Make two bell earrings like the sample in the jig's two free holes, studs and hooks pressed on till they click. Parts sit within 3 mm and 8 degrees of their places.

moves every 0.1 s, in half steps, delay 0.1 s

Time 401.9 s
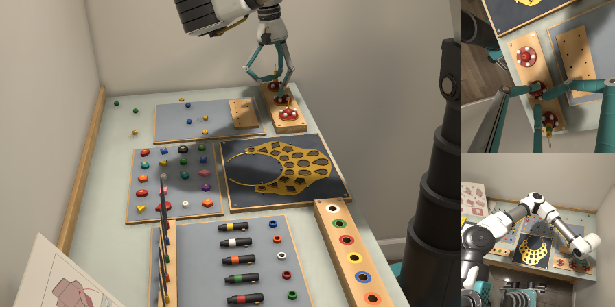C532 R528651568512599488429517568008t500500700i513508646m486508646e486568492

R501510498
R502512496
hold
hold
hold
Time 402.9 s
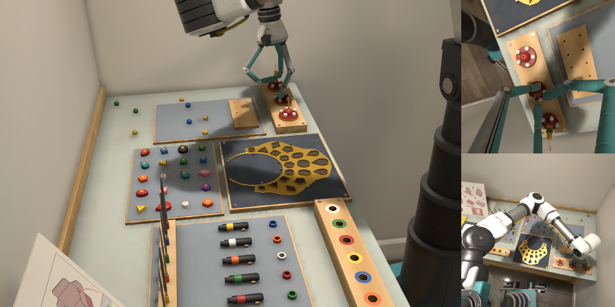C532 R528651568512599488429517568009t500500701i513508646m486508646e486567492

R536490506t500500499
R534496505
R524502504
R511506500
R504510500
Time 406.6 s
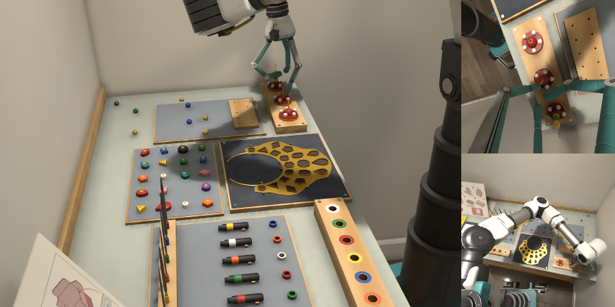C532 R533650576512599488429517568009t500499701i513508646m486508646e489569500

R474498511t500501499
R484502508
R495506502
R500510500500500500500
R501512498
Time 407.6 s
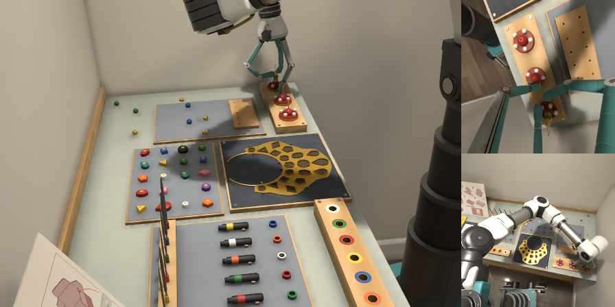C532 R529652577513598488429517568009t500501699i513508646m486508646e490569500

hold
hold
R502484496
R502456496
R502420496t500499501e488474493
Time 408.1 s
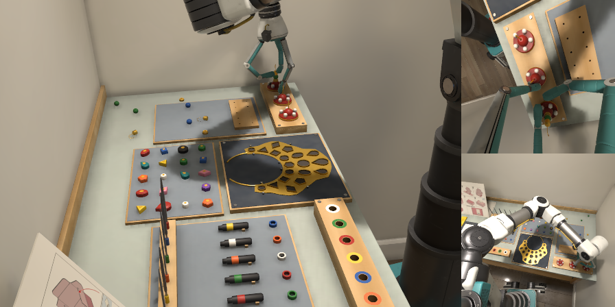C532 R529649577512598488429517568009t500500700i513508646m486508646e489568500

R503398497e488470497
R505402498
R503422499t500501499
R503450499
hold
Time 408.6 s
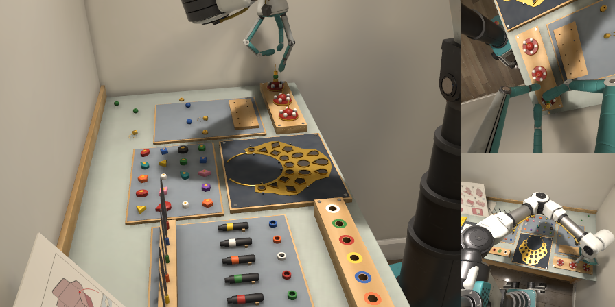C532 R529633577512599488429517568009t500500699i513508646m486508646e487563500

hold
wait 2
Rt500499501i501500501
Rt500485505i506503515m495503515
Rt500455508i525514540m476514540
Rt500426503i551529548m449530548
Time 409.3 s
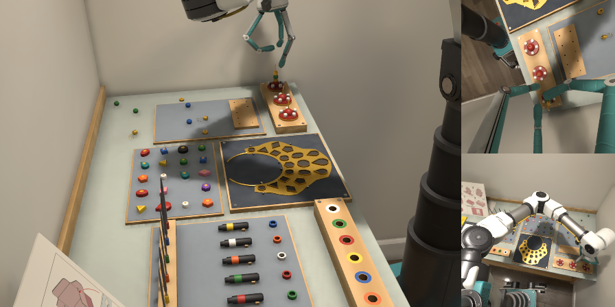C532 R529632577512598488429517568038t500478706i524514668m477513668e487563500

Rt500427494i558534531m441534531
Rt500454491i538522510m462522510
Ri516509501m484509501
Ri504502500
Rt500499500m499501500
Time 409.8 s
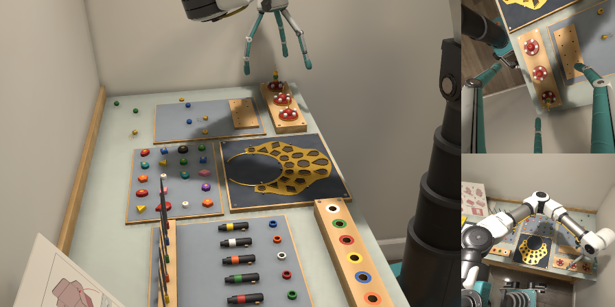C532 R529632577512598488429517568175t500404699i583548700m417548700e487563500

R501496498t500504501i498499500m503499500
R491494490t500510501i493496500m507496500
R480492481502500501500t500512500i490494500m510494500
R463490468504502502500t500510500i490494500m509494500e483498452
R451490456505504504500t500511500i490494500m509495500e480500438
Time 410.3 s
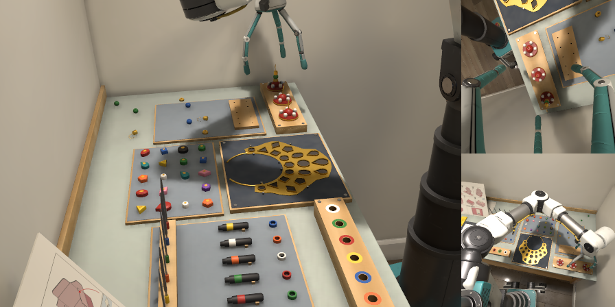C532 R526632575512599489429517569154t500417700i572542700m428541700e486562497

R434490445505504504500t500511500i490494500m509495500e475490423
R422490436506506507500t500510500i491495500m509495500
R414492430506506507500t500511500i490495500m509495500
R411496427506506507500t500511500i490494500m509495500
R411498427507506505500t500511500i490494500m509495500
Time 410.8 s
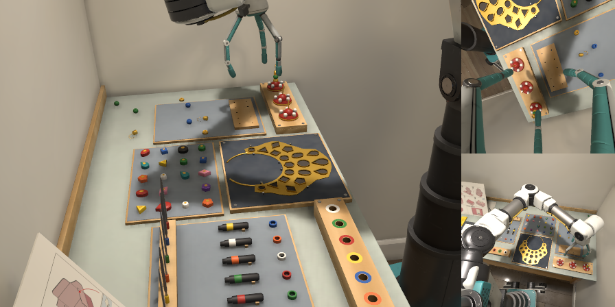C532 R510631563508599493431511572117t500436700i556533700m442533700e480556480

R411498427507506505500t500511500i490494500m509495500
R411496427506506507500t500511500i490494500m510494500
R410496424506506507500t500511500i490494500m510494500
R409498426506506507500t500511497i490494498m510494500
R411504427506506507500t500512486i490494487m510494494
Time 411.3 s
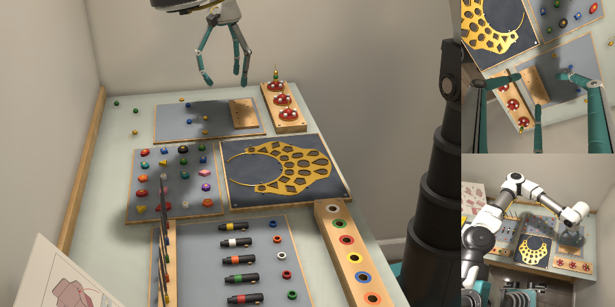C532 R491631548504600497434505575080t500455699i539523699m458524700e478544460

R421526435506506507500t500512476i490494477m511494483
R434550445506506507500t500512474i490494473m510494473
R457578463t500511483i491495482m509495476
R478594480t500510493i492495492m508495486
R493598491t500507498i493496498m508495495
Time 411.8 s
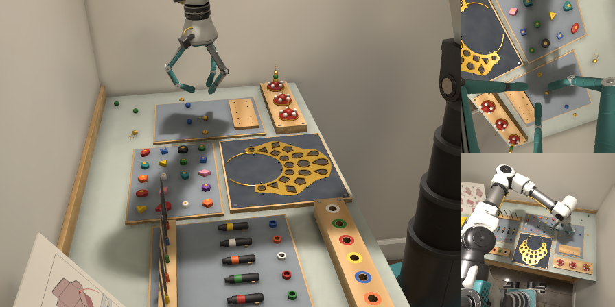C532 R478642538501600500437500577038t500476668i522512668m477513668e478539451

R502592496t500505500m505497499
R503578499m504498500
R503566499t500505497i494497497m505497497
R503552499t500501500i499500500m502499500
R503538499t500499501
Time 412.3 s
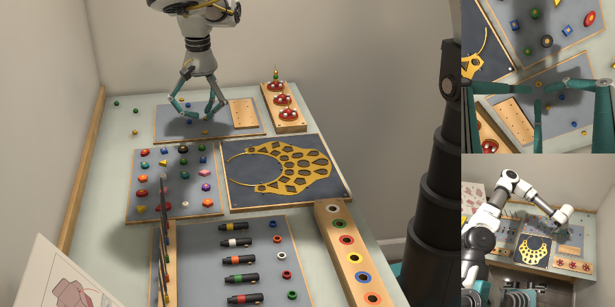C532 R477658538501600500437501577021t500483666i514508666m485509666e478545455

R504522500
hold
hold
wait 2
R501506498
R500514500
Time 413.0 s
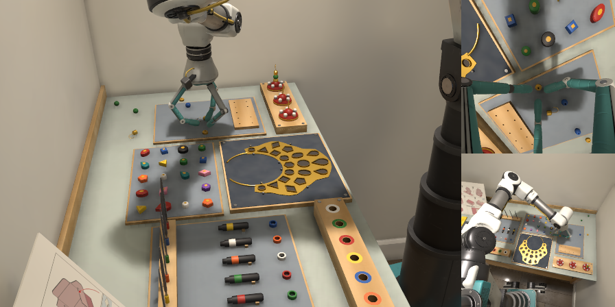C532 R478662538500600500437500577025t500481668i516510667m484509667e478547456

R502524501
R502528501
R504526500
R503520499
R503512499
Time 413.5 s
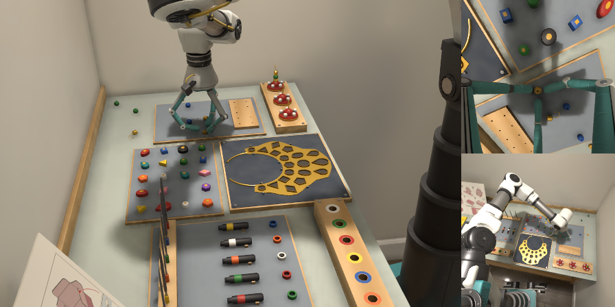C532 R478667538501600500437500577025t500481668i516510667m484509667e478549458

hold
R503500499
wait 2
Rt500505500i496497500m504498500
hold
Rt500505500i496497500m504498500
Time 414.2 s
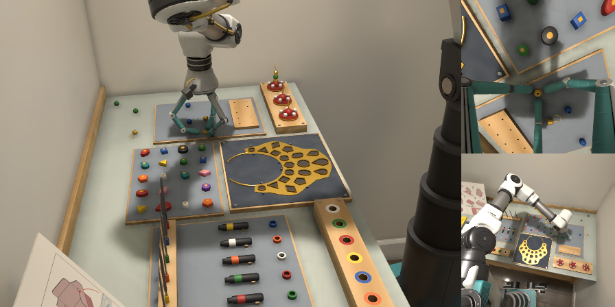C532 R477668538500600500437500577017t500485667i513507667m487508667e478550458

Rt500505500i496498500m504498500
Rt500505500i496498500m504498500
Rt500505500i496498500m504498500
Rt500502498i497498498m503498498
Rt500502497i495497496m505497496
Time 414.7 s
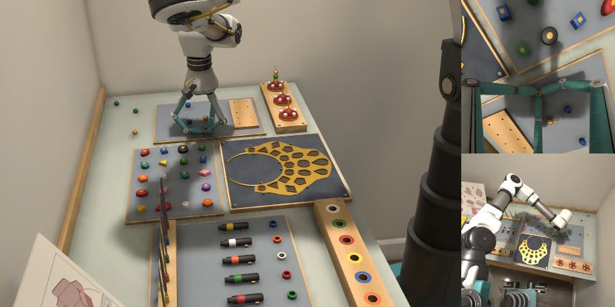C532 R477668538500600500437500577009t500491668i510506668m490506668e478550458

Rm505497497
R503498499t500503499
Rt500503499i494498497m505498497
R503498499t500504499m506497497
Rt500504498i493497496m507496496
Rt500505498i492496496m508496496
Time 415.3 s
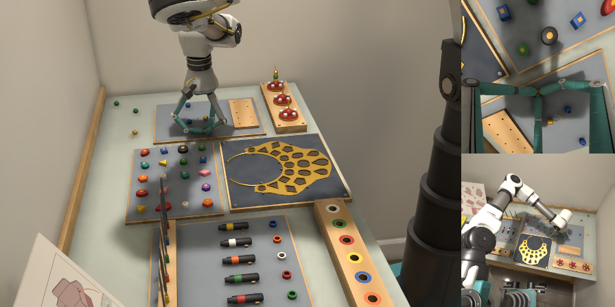C532 R477668538500600500437500577009t500491666i510505667m490506667e478550458

Rt500505497i491496495m509495495
hold
Rt500506496i490495494m510495494
Rt500507496i489495493m511494493
hold
Rt500508496i487494493m513493493
R503494499
R504476500t500509495i486493492m514493492
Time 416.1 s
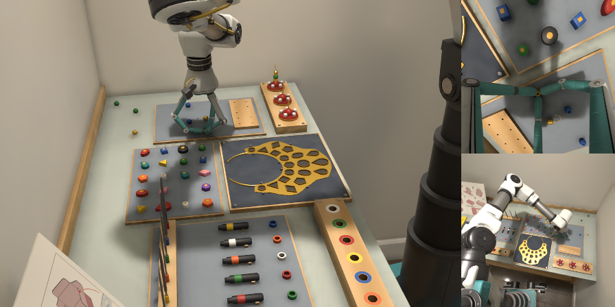C532 R477668538500600500437500577008t500491666i510505667m490506667e478550458

R511456500
R540436508
R576430514
R616432524
R638438528
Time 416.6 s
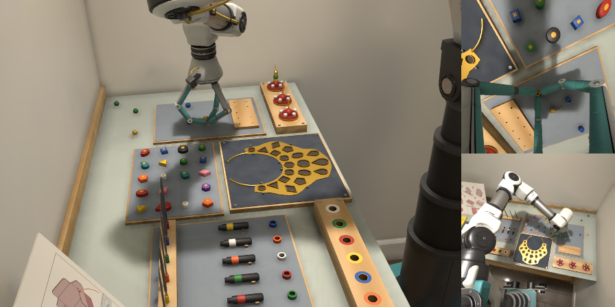C532 R484658540500600500437500577008t500491666i510505667m490506667e478547457

R651444532
R655446533
R652450530499500502500
R646456529
R630468525
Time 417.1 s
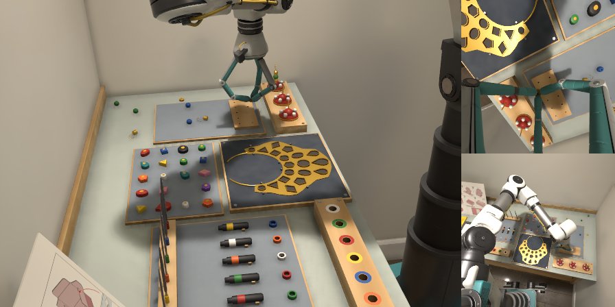C532 R517647547499600500437499577008t500491666i510505667m490506667e479554467

R612480522
R580498515i486493491m515493490e514542540
R553514509
R529516503
hold
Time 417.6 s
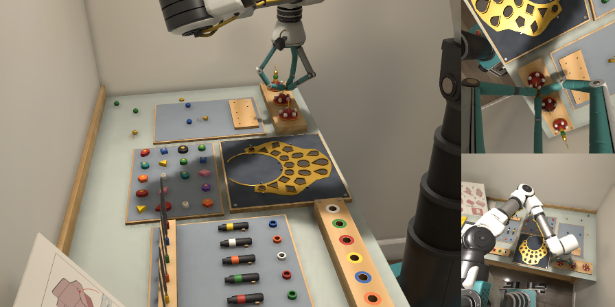C532 R533646551499600500437500577008t500491666i510505667m490506667e482563476

hold
hold
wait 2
R501500498
R501502498t500508496i485494491
R499506497
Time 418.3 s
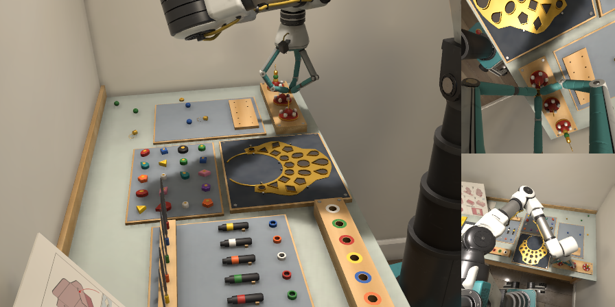C532 R533647551499600500437500577008t500491666i510505667m490506667e482563476

R499510497
R499512497
R499512497
R498512499
R500510500
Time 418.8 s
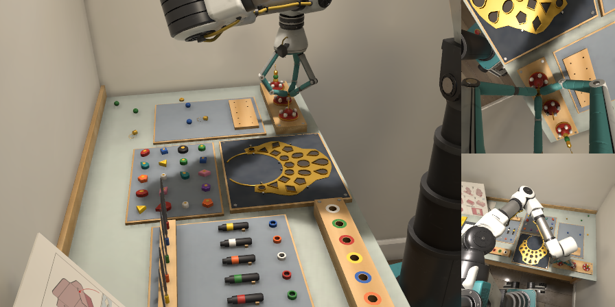C532 R533650550499600500437500577008t500491666i510505667m490506667e482564476

R501510498
R503508499
R503508499
R503508499
R503508499
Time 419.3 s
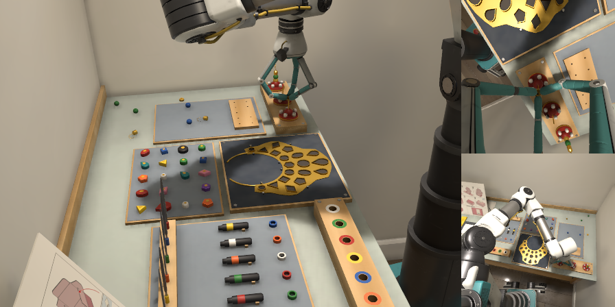C532 R532652550499600500437500577008t500491666i510505667m490506667e482565476

R503508499
R501510498
R502510496
R502512496
R502512496
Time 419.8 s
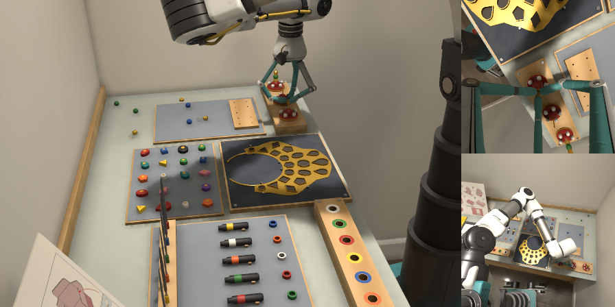C532 R532655550500600500437500577008t500491666i510505667m490506667e482565476

R502512496
R501512498
R501512498
R501510498t500507497i485494490m516494490
R503510499
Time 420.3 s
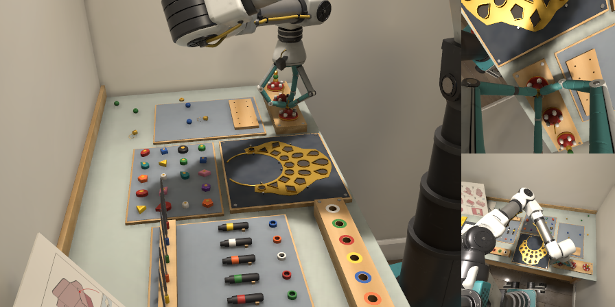C532 R532658550499600500437500577008t500491666i510505667m490506667e483566476

R503506499
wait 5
R501500498
hold
hold
Rt500503498i492497495m508497495
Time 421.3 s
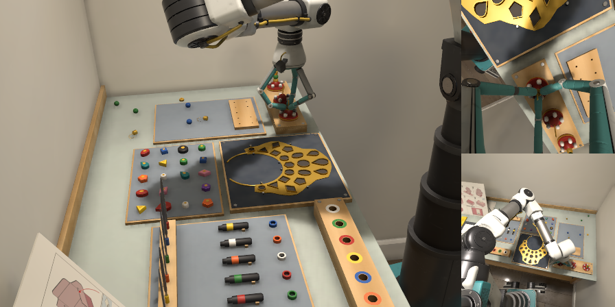C532 R532659550500600500437500577008t500491666i510505667m490506667e483567476

Rt500500501i499500500m501500500
Rt500499500i501500500m499500500
Rt500498500i502501500m499501500
Rt500497499i503501500m498501500
Rt500497500i503502500m497502500
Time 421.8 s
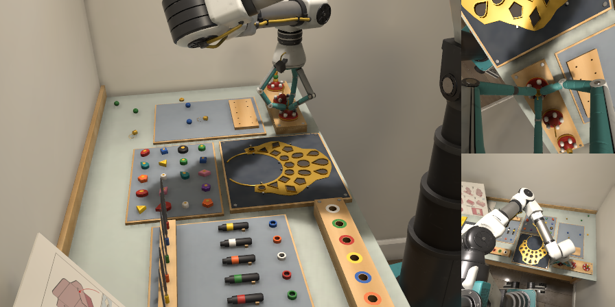C532 R532659550499600500437500577012t500488666i511506667m489507667e483567475

Rt500493501i505503501m494503501
Rm496502500
Rt500496501m498501500
hold
hold
hold
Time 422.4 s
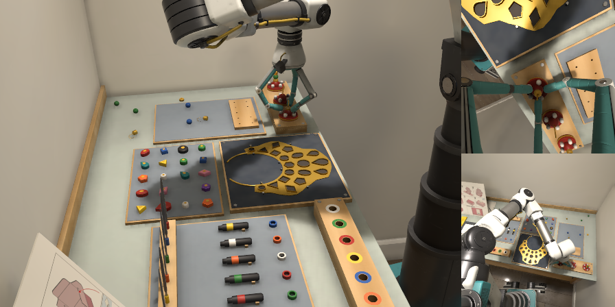C532 R532659550499600500437500577024t500481667i516509668m484509667e483567475

R503474499
R497452501
R471440518500502500500
R437444537500506500500
R399466558500510500500
R375486572500514500500
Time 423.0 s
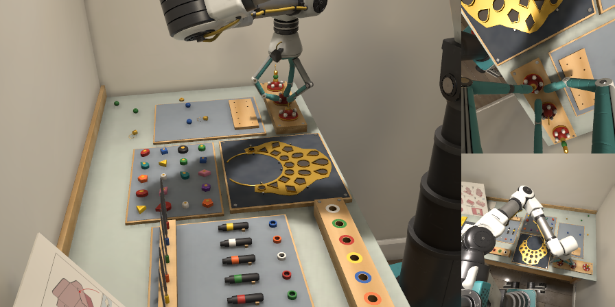C532 R526650553499600500438500579024t500481667i516509668m484509667e481561475

R363502580500516500500e500496517
R358510583500518500500
R357514584502518501500
R357514584502520501500
R358514583502520501500
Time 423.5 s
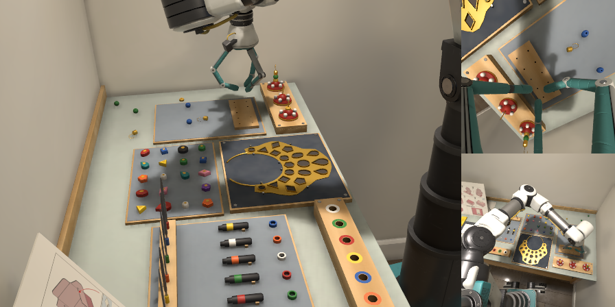C532 R497652570500600500448500585024t500481667i516509668m484509667e482562482

R359514581502520501500
R362516580501518503500
R368520576503516503500e535520594
R384526567503512503500e542524597
R404534556503508503500
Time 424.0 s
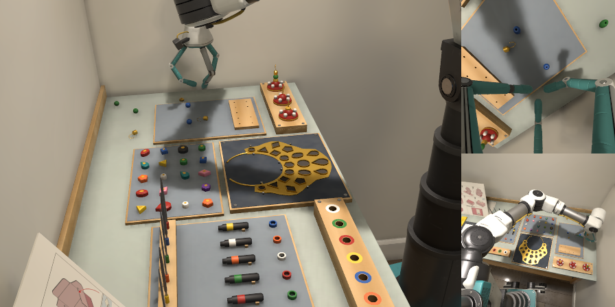C532 R466656588501600500460500592024t500481667i516509668m484509667e488565500

R439542533501506503500
R469542518
R490532503
hold
hold
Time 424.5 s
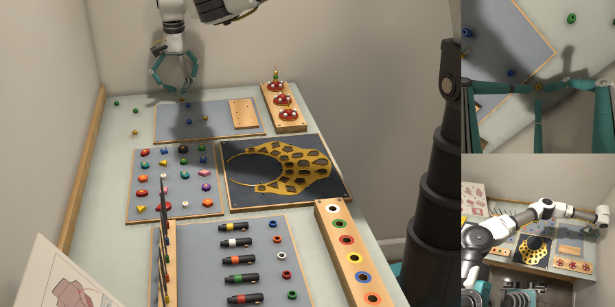C532 R458664593501600500462500593025t500481667i516509668m484509667e493568509

hold
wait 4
R504494500
hold
hold
R503504499
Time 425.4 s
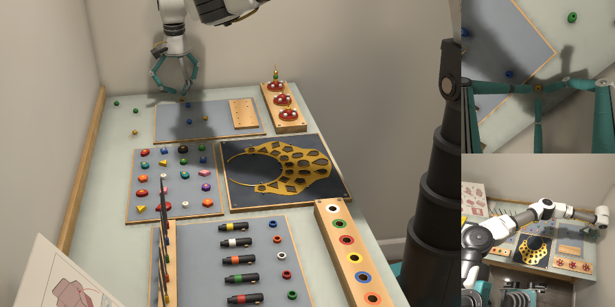C532 R458664593500600500462500593025t500481667i516509668m484509667e493568509

R504512500
R504520500
R504524500
R503524497
R503520497
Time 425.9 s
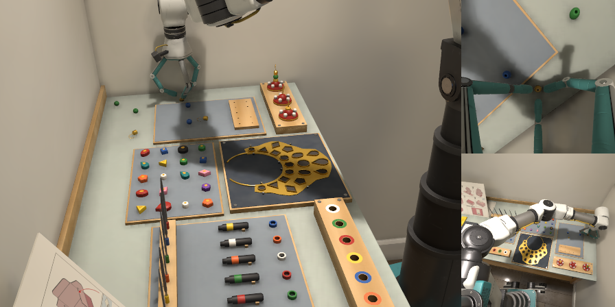C532 R458668593500600500462500593025t500481667i516509668m484509667e495569511

hold
hold
hold
hold
Rt500505501i495498500m504498501
Rt500505501
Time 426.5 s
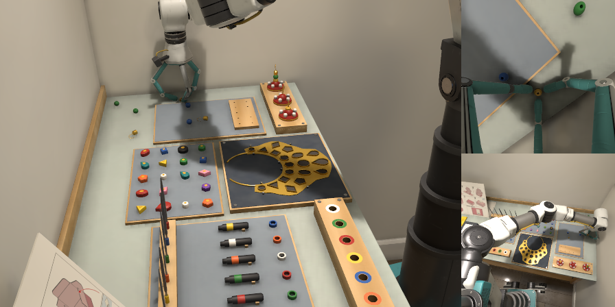C532 R458670593500600500462500593019t500485668i514508668m486508668e495570511

Rt500505500i495497500m504497500
R503498499t500505500i496497500m504497500
Rt500505500i496497500m504497500
Rt500500499i500500499m504498500
Rt500503498i496498498m503498498
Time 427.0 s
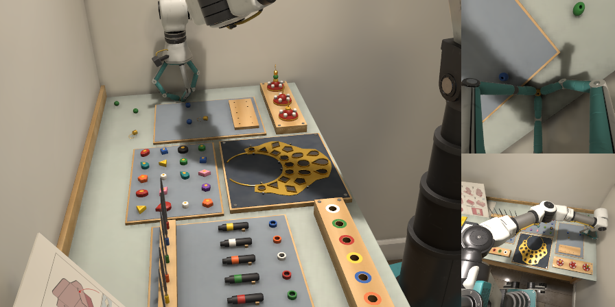C532 R458670593500600501462499593010t500489668i510506668m491505668e495570512

R503498497t500504497i495497497m504498497
hold
hold
Ri494496497m504498498
Rt500504498i493496496m505497497
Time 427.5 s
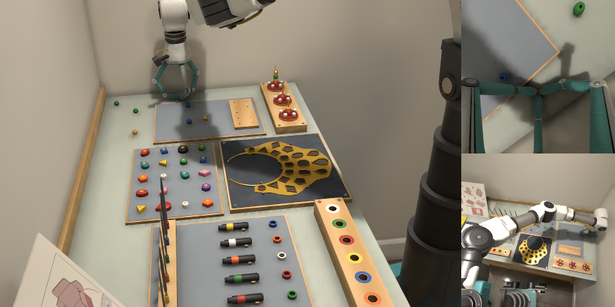C532 R458670593500600500462500593009t500490666i510506667m491505667e495570512

Rt500505498i493495496m506496497
Rt500506497i492495495m507496496
hold
Rt500507497i490494495m508495495
Rt500507496i490494494m509494494
Rt500508496i489493493m510494494
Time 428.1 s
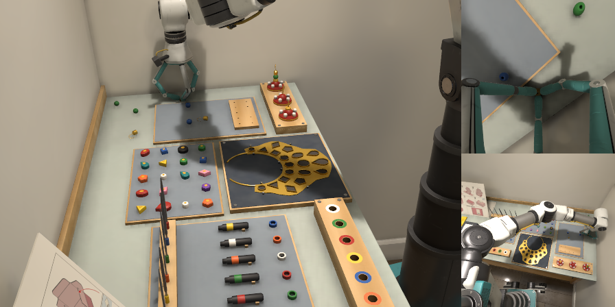C532 R458670593500600500462500593008t500490666i510506667m491506667e495570512

hold
Rt500509495i488492492m511493493
R503492497t500510494i487492491m512492492
R505474498
R515452495500498500500i486491491m513491491
R548434487502494501500
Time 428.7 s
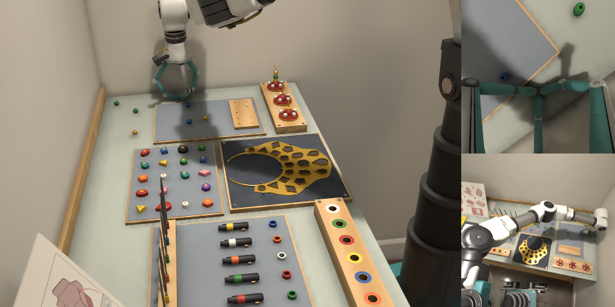C532 R459667593500600500462500593008t500490666i510506667m491506667e494568510

R590430476500490500500
R627436463500484500500e463496420
R647442457500480500500e473506424
R659448455500478500500e482512434
R661450456500476500500
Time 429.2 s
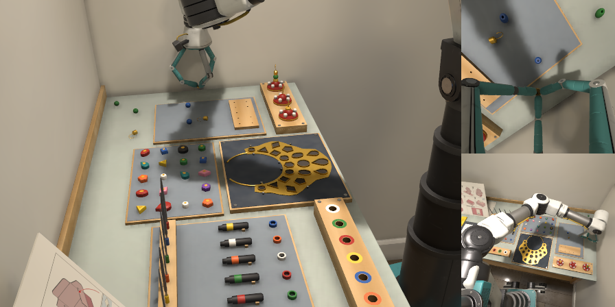C532 R479656588499600501454499589008t500490666i510506667m491505667e487567495

R663452456499476497500
R663454456499474497500
R659458455499476497500e498504488
R654462455499478497500e504514495
R640470460499482497500
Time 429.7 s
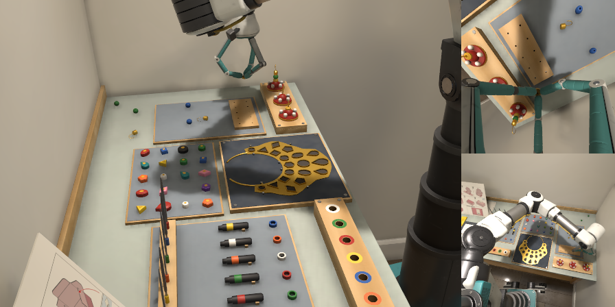C532 R514646578499600501438498579008t500490666i510506667m491505667e486567490

R622482466498486499500
R588502475498490499500
R559516483
R530518491
hold
